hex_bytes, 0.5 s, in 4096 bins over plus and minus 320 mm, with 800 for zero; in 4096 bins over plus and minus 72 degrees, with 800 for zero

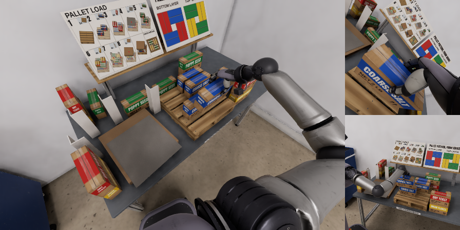R 192 411 460, -12 98 14, -62 -19 76, 51, tips 13 7 104, 17 70 105, 3 71 106, -11 71 102. Base. Head -23 53. Camera 729, 0 80 60, 100 0 0

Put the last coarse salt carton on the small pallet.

7E37D88E77EA8277F98BA80482C7ED8017E97FB7FE7F17FA7FB804803800800800800800
